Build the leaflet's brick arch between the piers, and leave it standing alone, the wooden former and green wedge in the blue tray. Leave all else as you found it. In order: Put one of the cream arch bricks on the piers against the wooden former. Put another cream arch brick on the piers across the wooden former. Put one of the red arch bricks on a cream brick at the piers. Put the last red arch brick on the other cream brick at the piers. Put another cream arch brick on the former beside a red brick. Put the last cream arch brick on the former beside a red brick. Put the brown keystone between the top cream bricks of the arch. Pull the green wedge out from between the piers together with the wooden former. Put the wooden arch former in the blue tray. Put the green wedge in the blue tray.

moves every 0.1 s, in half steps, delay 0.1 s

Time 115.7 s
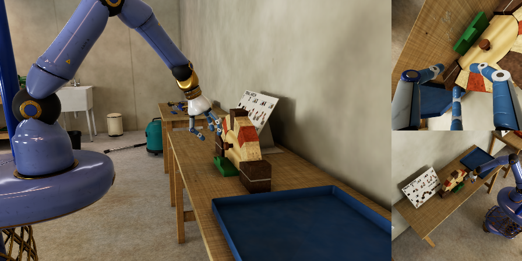C514 R512569509539591512587459527052t500466647i530517647m470517647e445462454

R518576584502514492500t500502500i497498500m503498500
R518572584502514492500t500507499i492496498m508495498
R514562572502512492500t500497502i504502502m496502502
R512550557501510493500
R508532536502506495500i504502502
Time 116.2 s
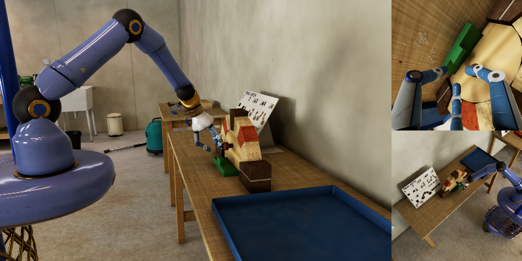C514 R517587529545589508588455517043t500470646i525515646m475514646e449478476

R507518517
R503508505501502497500
hold
hold
hold
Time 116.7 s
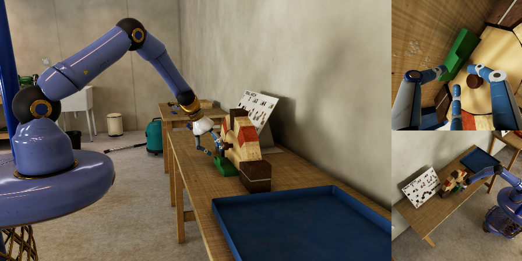C514 R517589531546588508587453515046t500469647i527516647m473515646e449480479

hold
R505506502
R510516502
R515530503500502500500
R518542504t500503500i497499500m502499500e522536507
R515544503t500509500i493496500m507496500e521538509
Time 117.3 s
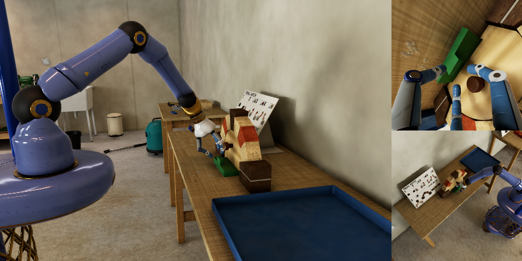C514 R520594532546588507587453514046t500469647i527516647m473515646e452486480

R513540502502500499500t500511500i490494500m510494500
R507528501t500503499i496497499m503498499
R500518500t500509496i487492494m512492495
R498506501t500518491i477485486m522485487
R497502499t500523489i472483482m528482483
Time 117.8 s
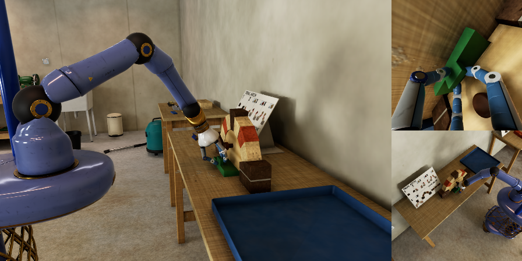C514 R522602532547588508587453514025t500480645i516512645m483512645e454491482

Rt500516493i483486489m517486489
Rt500511496i493489495m506489495
Rt500506498i500491498m500492498
Rt500502500i505494501m495495501
Rm494495501
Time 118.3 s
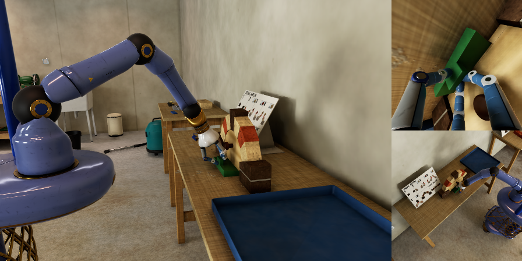C514 R522602532546588508587453514016t500482645i508513643m492513643e455491482

Ri504494500
R496500500500500500500
R491498500
R487498498m499494499
R481498499
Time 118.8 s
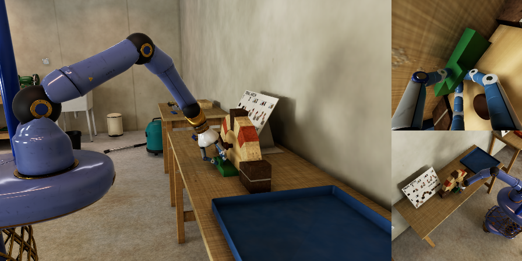C514 R521602532546589508587453514020t500481645i511513645m487513645e454490482

R478498496
R473498496
R466498496
R462498493
R460498492
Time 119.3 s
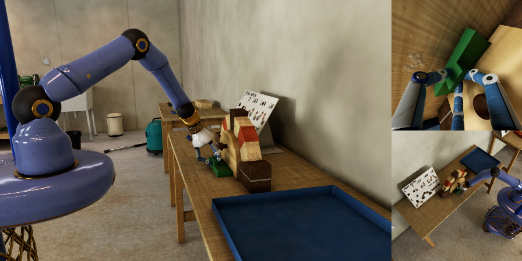C514 R514602531546588508587453514020t500481645i512513645m487513645e449486485

R458498493
R453498493
R452498494
R452498491
R454498491
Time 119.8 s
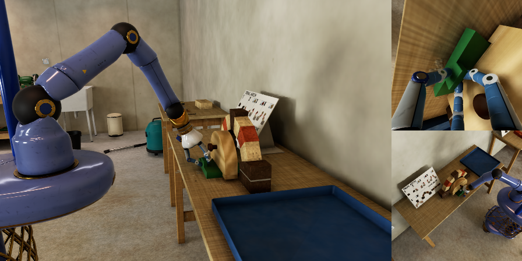C514 R503602529546588508587453514020t500481645i512513645m487513645e440481489

R455498492
R460498494
R468498495t500503499i499496499m501496499
R478498496t500501500i502497500m498497500e483494507
R487498498t500496501i506500501m494500501e490496503
